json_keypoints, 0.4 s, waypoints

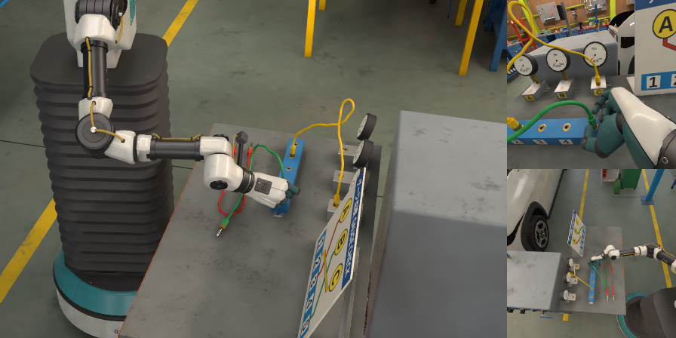R 514 -430 51, 34 64 -69, 90 -43 5, 13, tips 18 27 106, 18 66 108, 7 44 70, -10 40 62, -21 40 56. Base. Camera 412 -1885 1214, 1 80 -60, 100 1 3
{"arm": {"points": [472.6, -506.5, 133.6, 499.0, -422.8, 50.1, 528.7, -436.9, 51.9], "thumb": [18.0, 27.4, 106.4], "index": [17.7, 66.4, 107.5], "middle": [6.7, 44.2, 69.7], "ring": [-9.8, 40.4, 62.4], "little": [-21.4, 39.8, 56.0]}, "base": [0.0, 0.0, 0.000]}

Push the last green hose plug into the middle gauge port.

{"arm": {"points": [465.4, -526.7, 169.6, 479.5, -451.4, 75.4, 511.6, -467.8, 74.0], "thumb": [17.3, 25.1, 106.4], "index": [17.1, 68.5, 107.8], "middle": [6.7, 43.2, 73.7], "ring": [-9.8, 40.6, 65.9], "little": [-21.4, 39.7, 58.0]}, "base": [0.2, 0.0, 0.000]}
